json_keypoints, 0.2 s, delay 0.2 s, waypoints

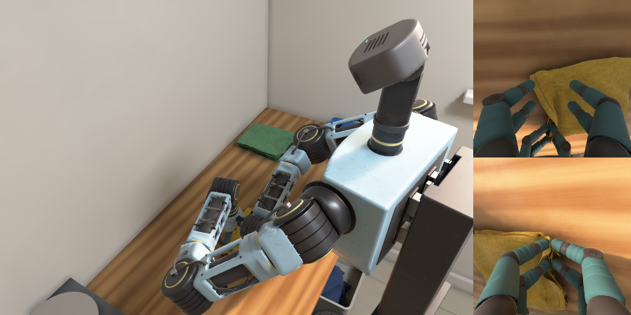R 264 118 34, 5 -24 -97, -20 95 -24, 0, tips 18 -10 128, 19 6 127, -19 8 128, -19 -8 128. L 389 134 68, 2 -7 -100, 14 -99 7, 50, tips 19 34 131, 19 -33 131, -19 -34 131, -19 33 131. Base. Camera -160 620 987, 56 -53 -63, -71 -70 -4
{"right": {"points": [257.6, 146.7, 149.9, 265.7, 108.6, 36.0, 261.7, 127.6, 31.1], "thumb": [18.3, -9.7, 127.8], "index": [18.6, 5.7, 126.8], "middle": [-18.6, 7.8, 128.1], "ring": [-18.6, -7.8, 128.1]}, "left": {"points": [387.6, 142.1, 187.7, 394.3, 99.1, 70.4, 384.6, 168.6, 65.5], "thumb": [19.0, 33.6, 131.1], "index": [18.6, -33.0, 131.1], "middle": [-18.6, -33.5, 130.9], "ring": [-18.6, 33.5, 131.1]}, "base": [0.0, 0.0, 0.000]}

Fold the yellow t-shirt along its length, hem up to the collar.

{"right": {"points": [257.8, 148.1, 150.4, 267.6, 101.8, 38.6, 260.0, 137.7, 29.4], "thumb": [18.3, -25.7, 130.8], "index": [18.6, 24.7, 130.8], "middle": [-18.6, 24.8, 131.1], "ring": [-18.6, -24.8, 131.2]}, "left": {"points": [388.7, 141.6, 191.0, 395.4, 98.7, 73.8, 385.6, 168.1, 68.8], "thumb": [18.9, 34.0, 130.8], "index": [18.6, -33.6, 130.9], "middle": [-18.6, -34.2, 130.7], "ring": [-18.6, 33.4, 131.2]}}
